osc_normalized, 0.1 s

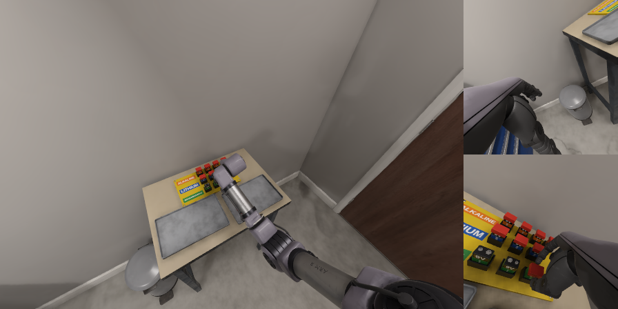R 626 -370 62, 1 -1 -100, 90 -44 1, 15, tips 15 26 124, 22 67 125, 5 44 63, -12 43 56, -28 40 51. L 414 301 58, 0 0 -100, -100 0 0, 96, tips 15 12 123, 26 -105 124, 5 -106 125, -16 -106 122, -40 -102 103. Base. Head -41 45. Camera 221 -54 722, 53 -47 -70, -66 -75 0

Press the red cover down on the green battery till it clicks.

[-0.001, 0.000, 0.017, 0.000, 0.000, 0.000, 0.68, 0.000, 0.000, 0.000, 0.000, 0.000, 0.000, 0.000, -0.008, 0.003, 0.000, 0.000, 0.000, 0.000, -0.008, 0.015, 0.000, 0.000, 0.000, 0.000, 0.000, 0.000, -1.00, 0.000, 0.000, 0.000, 0.000, 0.000, 0.000, 0.000, 0.000, 0.000, 0.000, 0.000, 0.000, 0.000, 0.000, 0.000, 0.000, 0.000, 0.000, 0.000, 0.000]
